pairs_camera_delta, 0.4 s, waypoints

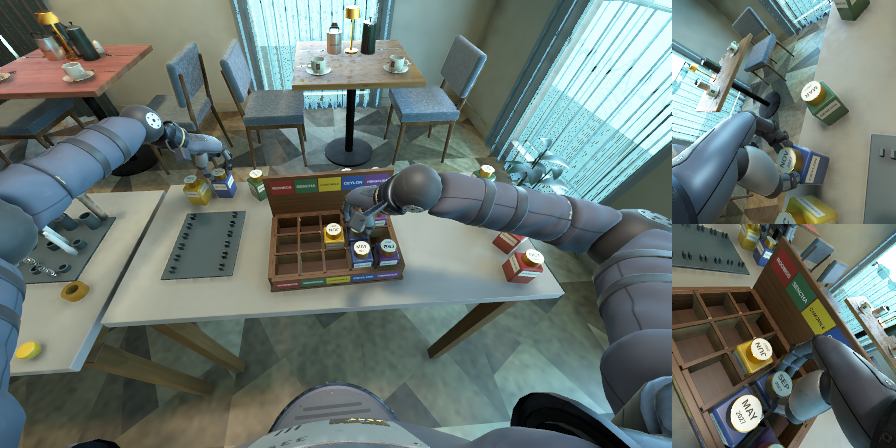R 51 7 586, 0 62 79, -59 -63 50, 29, tips 15 25 124, 24 68 125, 6 69 125, -10 42 56, -22 42 51. L -338 -150 725, -10 55 83, -68 57 -46, 31, tips 14 -23 125, 24 -69 126, 6 -69 126, -10 -40 66, -21 -39 59. Base. Head -5 51. Camera 552, 0 -63 -77

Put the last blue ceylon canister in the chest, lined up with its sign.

R: position x=+3 y=-9 z=-12 rotation rx=+0.0 ry=+0.3 rz=+0.4 grip=+5 thumb thumb_x=+0 thumb_y=-3 thumb_z=+0 index index_x=+0 index_y=+3 index_z=+0 middle middle_x=+0 middle_y=+3 middle_z=+0 ring ring_x=+0 ring_y=+0 ring_z=+0 little little_x=+0 little_y=+0 little_z=+0 | L: position x=+0 y=+0 z=+0 grip=-17 thumb thumb_x=+2 thumb_y=-13 thumb_z=-3 index index_x=-1 index_y=+6 index_z=-1 middle middle_x=+0 middle_y=+6 middle_z=-2 ring ring_x=+0 ring_y=+0 ring_z=-5 little little_x=+1 little_y=+0 little_z=-3 | head pan=+0.1 tilt=-0.1
